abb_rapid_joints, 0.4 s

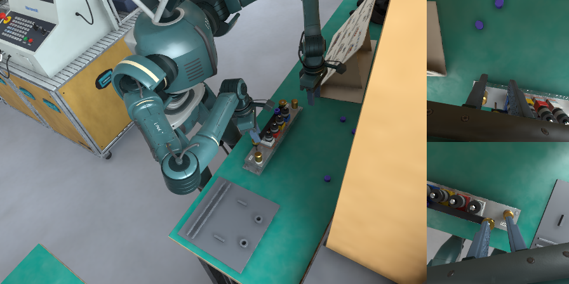R joints 84 38 -92 135 -112 85 -107, 336 -82 149, 23 10 -97, 43 -90 1, 28. L joints 107 37 -119 108 -87 66 -118, 448 152 138, 8 -1 -100, -11 -99 0, 35. Torso joints 391. Base. Camera 669 -676 961, -43 48 -76, 86 49 -17
T_ROB_R: MoveAbsJ [83.9,37.5,-92.4,134.7,-111.7,85.2,-107.5], vmax, fine, tool0;
T_ROB_R: g_MoveTo 27.7;
T_ROB_L: MoveAbsJ [107.0,37.2,-118.9,108.3,-86.9,66.2,-118.2], vmax, fine, tool0;
T_ROB_L: g_MoveTo 35.0;
Set_torso [391.2];
Set_base [0.0,0.0,0.0];

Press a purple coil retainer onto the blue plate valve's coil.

T_ROB_R: MoveAbsJ [78.9,14.2,-99.7,132.0,-137.7,89.3,-88.0], vmax, fine, tool0;
T_ROB_L: MoveAbsJ [97.7,33.2,-117.3,81.1,-80.4,67.5,-141.4], vmax, fine, tool0;
Set_base [0.0,0.1,0.0];
